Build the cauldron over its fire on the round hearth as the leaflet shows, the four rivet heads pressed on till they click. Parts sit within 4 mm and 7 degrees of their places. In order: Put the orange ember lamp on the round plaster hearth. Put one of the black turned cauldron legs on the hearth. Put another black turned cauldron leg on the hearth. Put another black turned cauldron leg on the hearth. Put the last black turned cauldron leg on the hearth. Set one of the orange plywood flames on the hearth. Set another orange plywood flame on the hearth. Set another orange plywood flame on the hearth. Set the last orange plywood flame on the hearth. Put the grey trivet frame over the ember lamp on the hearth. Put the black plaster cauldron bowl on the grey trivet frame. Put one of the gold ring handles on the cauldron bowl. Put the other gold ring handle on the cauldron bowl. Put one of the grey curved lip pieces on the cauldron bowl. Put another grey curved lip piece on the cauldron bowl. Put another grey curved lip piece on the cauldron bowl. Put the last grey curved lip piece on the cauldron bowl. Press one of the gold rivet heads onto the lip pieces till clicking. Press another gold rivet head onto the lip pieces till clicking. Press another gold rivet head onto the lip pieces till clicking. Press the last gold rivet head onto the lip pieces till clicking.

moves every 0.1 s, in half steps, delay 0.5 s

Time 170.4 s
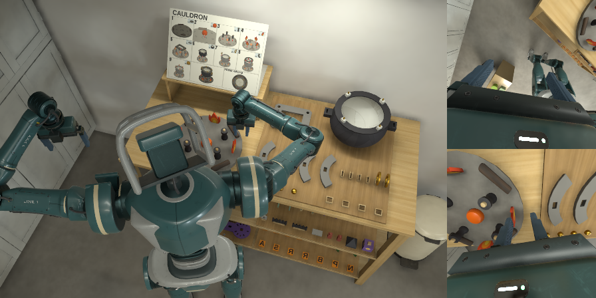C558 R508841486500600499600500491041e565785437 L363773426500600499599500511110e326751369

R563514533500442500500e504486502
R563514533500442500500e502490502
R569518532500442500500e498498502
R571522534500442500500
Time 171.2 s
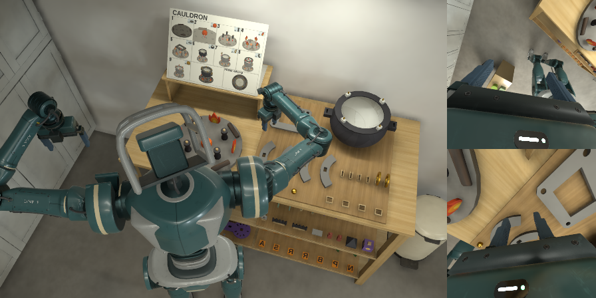C558 R538847501500600499570501571049e570781434 L363773426500600499599500511110e326751369

R517536511
R504524502
R500512500
R500504500500498500500
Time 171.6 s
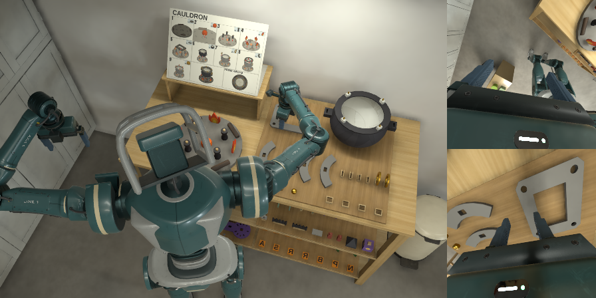C558 R554853509499600500536501593049e567782437 L363773426500600499599500511110e326751369

hold
hold
hold
R498504500
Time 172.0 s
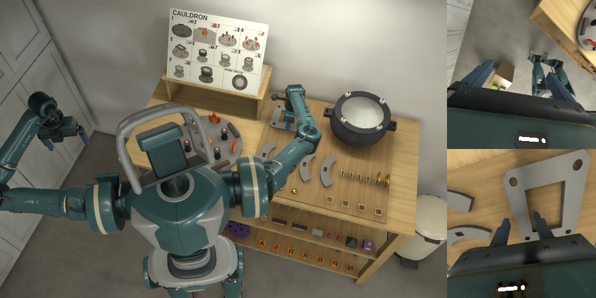C558 R559861511499600500528501596049e562785439 L363773426500600499599500511110e326751369

R498512500500500498500
R500518500
R500518500
R500516500
R500514500
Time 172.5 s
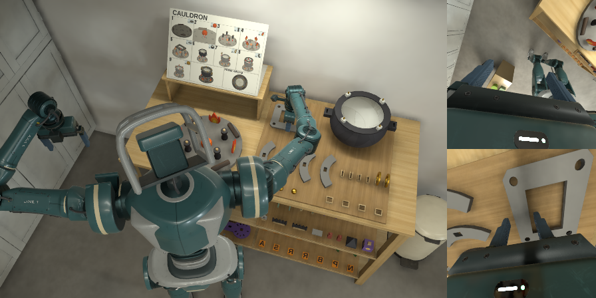C558 R559861511499600500527501596049e562786439 L363773426500600499599500511110e326751369

R500508500
hold
hold
R500500500502500500460
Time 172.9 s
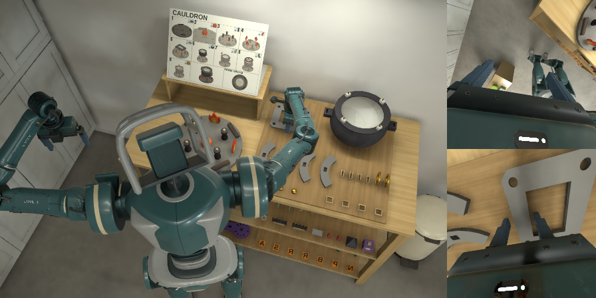C558 R559865511499600500527501596049e560787440 L363773426500600499599500511110e326751369

R500500500500500500460
R500500500500500500460
R498500502500500500465
hold
